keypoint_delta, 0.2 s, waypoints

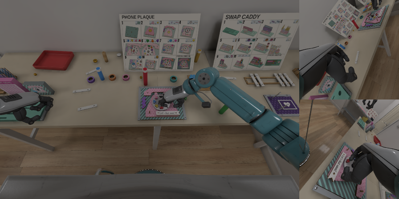R 96 549 314, -1 100 1, -100 -1 5, 14, tips 18 27 107, 17 67 108, 7 44 74. L -384 440 220, -1 100 0, -50 0 -86, 12, tips 17 -27 106, 18 -66 108, 6 -43 74. Base. Head 0 57. Camera 1387, 0 84 54, 100 0 0

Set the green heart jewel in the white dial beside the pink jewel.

R513495495504500510496500490t500500500i500499500m500500500 L500500500t500500500i500500500m500500500 B500500500
